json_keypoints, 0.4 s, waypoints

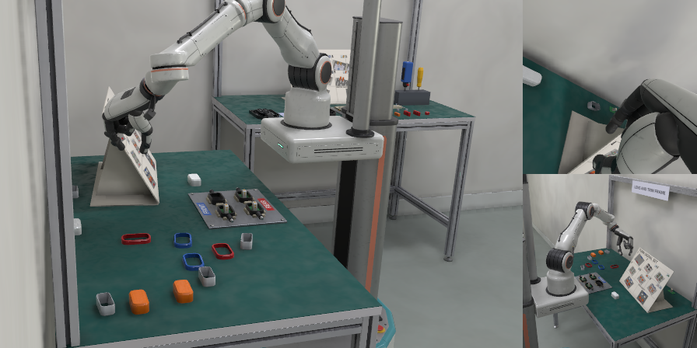R 663 256 997, -21 -41 -89, 85 -52 4, 24, tips 21 35 176, 21 98 179, 9 62 105, -14 57 94, -30 55 84. Base. Camera 858 1889 1459, -31 -90 -31, -95 31 4
{"arm": {"points": [687.9, 305.9, 1103.4, 644.4, 267.6, 996.1, 681.8, 244.9, 997.9], "thumb": [21.1, 35.1, 176.5], "index": [21.1, 98.5, 178.6], "middle": [9.2, 61.9, 105.1], "ring": [-14.1, 56.9, 93.7], "little": [-30.0, 55.2, 84.4]}, "base": [0.0, 0.0, 0.000]}

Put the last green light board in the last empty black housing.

{"arm": {"points": [767.7, 280.9, 1158.7, 743.5, 229.6, 1050.6, 787.1, 225.0, 1052.0], "thumb": [20.9, 35.2, 176.5], "index": [20.9, 97.9, 178.5], "middle": [9.1, 62.1, 105.4], "ring": [-14.2, 56.9, 93.5], "little": [-29.5, 55.1, 84.5]}, "base": [0.0, -0.1, 0.000]}
